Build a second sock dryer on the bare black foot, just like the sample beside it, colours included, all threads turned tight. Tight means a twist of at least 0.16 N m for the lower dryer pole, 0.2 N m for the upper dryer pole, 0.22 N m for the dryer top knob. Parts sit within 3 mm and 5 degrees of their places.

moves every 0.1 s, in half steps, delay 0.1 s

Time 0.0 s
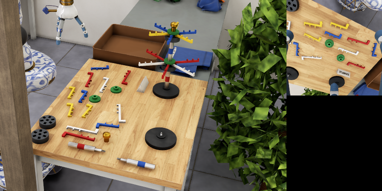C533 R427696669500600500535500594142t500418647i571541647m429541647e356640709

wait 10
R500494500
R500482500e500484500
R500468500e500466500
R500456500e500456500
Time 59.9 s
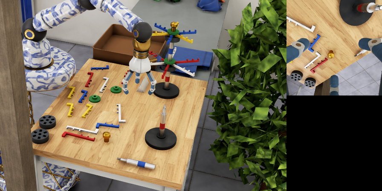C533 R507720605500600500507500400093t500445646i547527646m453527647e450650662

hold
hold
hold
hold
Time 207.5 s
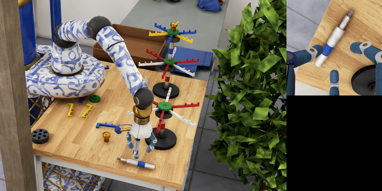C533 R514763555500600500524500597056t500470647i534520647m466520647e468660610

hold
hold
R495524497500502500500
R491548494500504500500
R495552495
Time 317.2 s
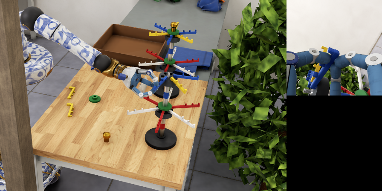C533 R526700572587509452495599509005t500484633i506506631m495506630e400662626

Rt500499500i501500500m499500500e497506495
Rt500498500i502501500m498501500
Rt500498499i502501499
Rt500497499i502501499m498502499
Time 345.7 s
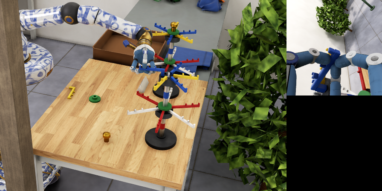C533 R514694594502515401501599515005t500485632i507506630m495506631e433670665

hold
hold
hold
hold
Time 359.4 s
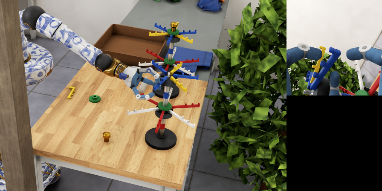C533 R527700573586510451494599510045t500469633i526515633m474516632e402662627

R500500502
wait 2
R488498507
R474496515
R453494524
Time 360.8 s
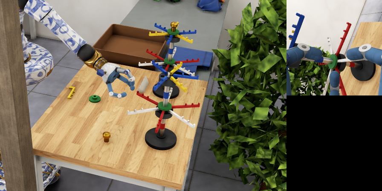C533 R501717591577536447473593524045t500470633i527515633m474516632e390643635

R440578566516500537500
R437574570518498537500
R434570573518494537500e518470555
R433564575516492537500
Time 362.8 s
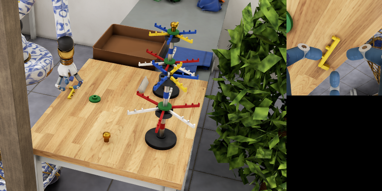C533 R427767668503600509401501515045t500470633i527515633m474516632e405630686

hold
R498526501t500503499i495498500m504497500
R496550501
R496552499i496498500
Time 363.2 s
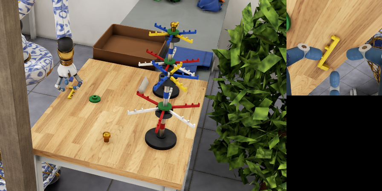C533 R427769669502599510401501515044t500470633i526515633m475515632e407631685

R498542500t500502499i499499499m501499499
R498530501500500500500t500506498i494496496m506496497
R500520500t500501500i499499499m501499500
R500510500t500504499i494496498m506496498
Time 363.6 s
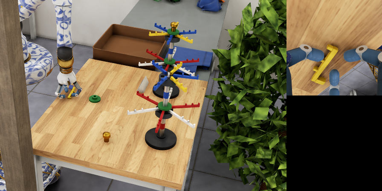C533 R426779669502599510401501515034t500474632i521513632m479513631e413637676

Rt500499501i502501502m498501502
R500500500t500500501
hold
Rt500502501i498499501m502499501
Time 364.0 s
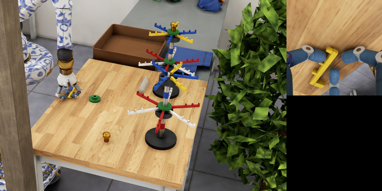C533 R426781669502599510401501515030t500476632i520511632m480511632e414639674

Rt500505500i496498500m504498500
Rt500505500i496498500
Rt500505500i496498500m505497500
Ri496498500
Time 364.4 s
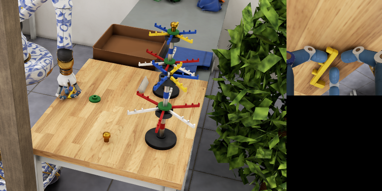C533 R427781669502599510401501515025t500479632i518510632m482510632e414639674

Rt500503500i496498500m504498500
Rt500504500i496497500m504497500
Rt500504500i496497500m504497500
Rt500499500i496497500m504497500
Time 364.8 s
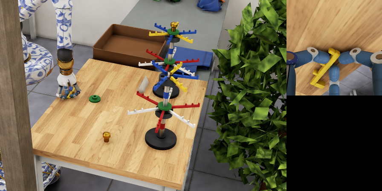C533 R427781669502599510401501515016t500483633i514508633m487508633e414639674

Ri495497500m500500499
hold
Ri495497500
Rt500504498i497498497m504497498
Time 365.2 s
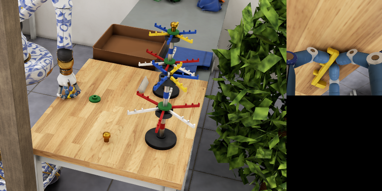C533 R427781669502599510401501515012t500482633i509506633m488507632e414639674

Rt500509495i492495492m511494494
Rt500513492i488492487m516491489
Rt500512492i488491488
Rt500513492i488491489m512491490
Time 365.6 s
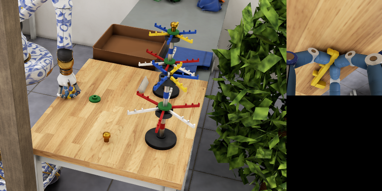C533 R427781669502599510401501515006t500484632i506506631m494506630e414639674

hold
hold
R500490500
R500480498
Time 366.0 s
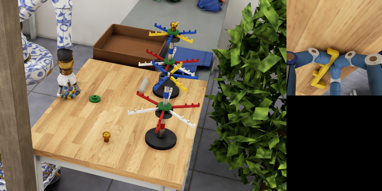C533 R427781669502599510401501515005t500484632i506506631m494506630e414639674

R502466500
R505452497498500500500
R516438485491498494500
R532428470481496485500
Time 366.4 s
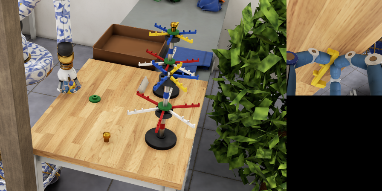C533 R428772668503600508401502515005t500484632i506506631m494506630e410633682

R547424457470496477500
R559422448466496471500
R565422443464498469500
R565424441464502467500
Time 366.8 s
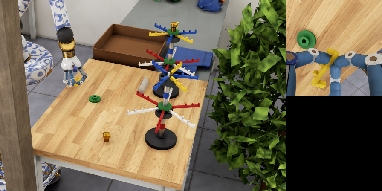C533 R439754657521597487403522509005t500484632i506506631m494506630e395624691

R567426442465504463500
R567428440466506461500
R568428438468510462500
R567428440468514460500
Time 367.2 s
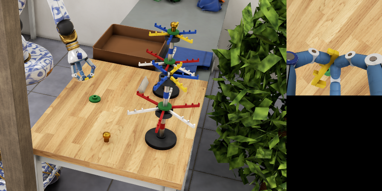C533 R454738644544582464413549505005t500484632i506506631m494506630e386620691

R569430440471516458500
R570432438473520459500e532514505
R570434436475524459500
R572434439475528459500
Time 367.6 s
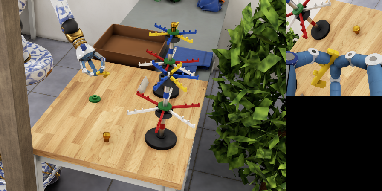C533 R469722630559557442432573503005t500484632i506506631m494506630e388621689

R572436439479532458500
R572438439481536459500
R570440438480540461500
R570442438484542463500
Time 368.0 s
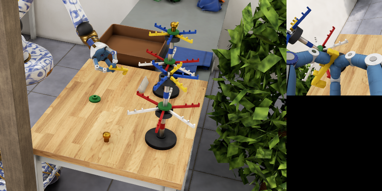C533 R485707616555530422458591505005t500484632i506506631m494506630e401627693

R570446438485544466500
R567450442489544467500
R566458445491546469500
R561468448494544474500
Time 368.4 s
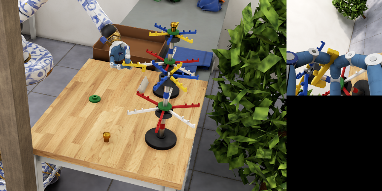C533 R499694603532511406484599506005t500484632i506506631m494506630e417640694

R548488460496534481500
R531502472499524487500
R515506487499512494500
hold
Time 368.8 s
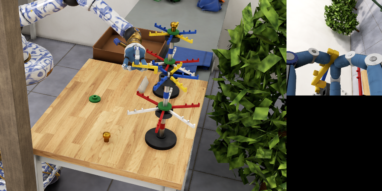C533 R507691595509507401499600507005t500484632i506506631m494506630e430657687

hold
hold
R512502501500498498500
R524506503501496496500
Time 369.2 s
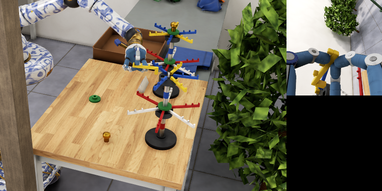C533 R508692595510506401499600506005t500484632i506506631m494506630e431659686

R528508504503496497500
R526506504502496499500
R516504502500496498500
R506506499
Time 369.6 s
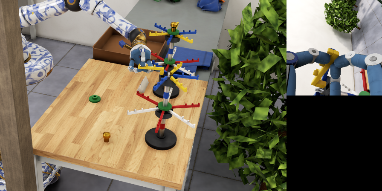C533 R514693595512508401501600508005t500484632i506506631m494506630e433663685

R500506500
R500506500
R500508500
R500508500
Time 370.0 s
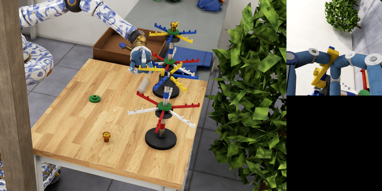C533 R514695595513507401501600508005t500484632i506506631m494506630e434664685

R500506500
hold
hold
hold
R500508500502500500500
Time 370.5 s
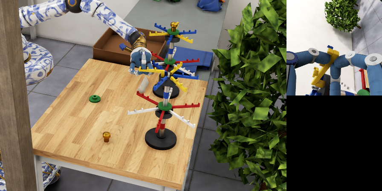C533 R514696595513507401501600508005t500484632i506506631m494506631e434664685

R502518499
R502522499
R501520496500496500500
R500510482500480500500
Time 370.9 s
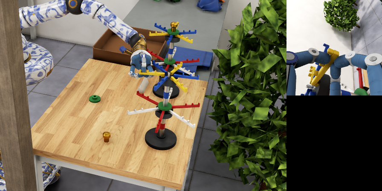C533 R514700595513508401501600508005t500484632i506506631m494506630e435666684

R501500467499462496500
R503500462501456494500e478458513
R504502464503458497500t500512492
R500502484502480499500
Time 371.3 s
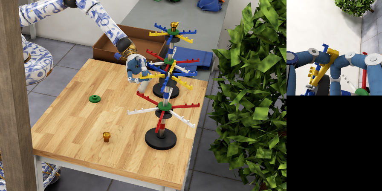C533 R516700589539507408502600508005t500484632i506506631m494506631e431659686

R496502501502502500500
hold
R500500502
R500500500
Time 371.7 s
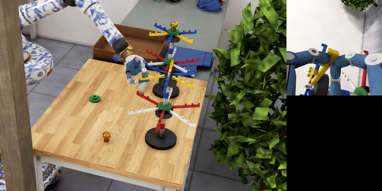C533 R516701588542508410501600509005t500484632i506506631m494506631e430658687

hold
hold
hold
hold
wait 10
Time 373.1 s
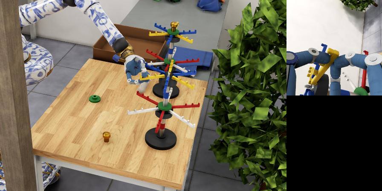C533 R516701588542508409501600509005t500484632i506506631m494506630e430658687

hold
hold
hold
hold
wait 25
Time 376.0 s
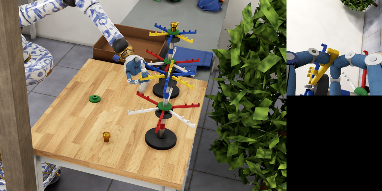C533 R516701588542508409501600509005t500484633i506506631m494506630e430658687

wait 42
Rt500509493i492493491m508493492
Rt500500498i504500498m496500498
Rt500489500i517507501m483507501
Rt500485502i521510503m479510503
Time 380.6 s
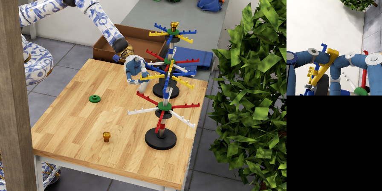C533 R516701588542508409501600509007t500483632i507506630m493506629e430658687

R500500500t500485502i519509503m481509503
Rt500493501i510505501m490505501
Rm497502500
hold
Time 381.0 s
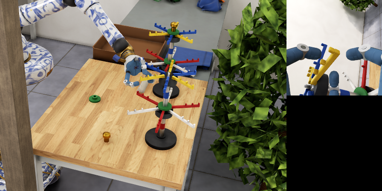C533 R516701588542508409501600509046t500468634i527515632m473515632e430658687

Rt500501499
R500502500
hold
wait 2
R493498513t500498501i502501501m498501501
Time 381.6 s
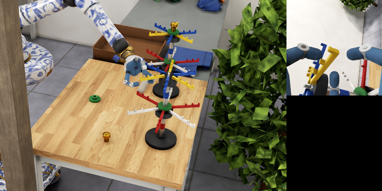C533 R516701588542508409501600509046t500469633i527515632m473516632e431658687

R483498527
R462496540
R443496550m499500501
R440500562505502497500e466456548
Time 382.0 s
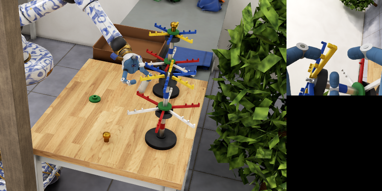C533 R512701593542508410501600509049t500467634i528516633m472516633e428654691

R448506572509506496500
R450524581515508497500
R446544584517510498500
R444552583519512498500
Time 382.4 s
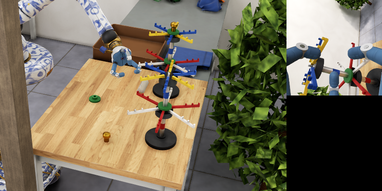C533 R500703609540513409504599516050t500467634i529516633m471516634e420645700

R446558582518514500500
R447564580518514502500
R447566578518514504500
R447566576515514506500
